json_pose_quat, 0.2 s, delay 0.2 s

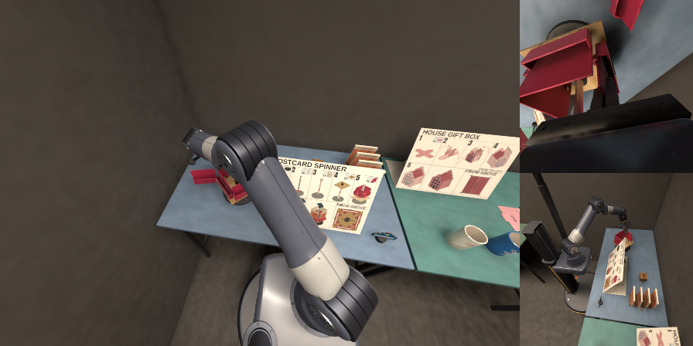R 496 400 149, 31 -27 -91, 71 70 4, 2. Base. Head 10 53. Camera 14 168 772, 60 10 -80, 17 -99 0
{"arm": {"position": [0.496, 0.400, 0.149], "rotation": [0.199, 0.382, 0.900, -0.063], "gripper": 0.002}, "base": [0.000, 0.000, 0.000], "head": [0.167, 0.922]}

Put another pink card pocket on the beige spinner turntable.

{"arm": {"position": [0.497, 0.400, 0.134], "gripper": 0.000}}
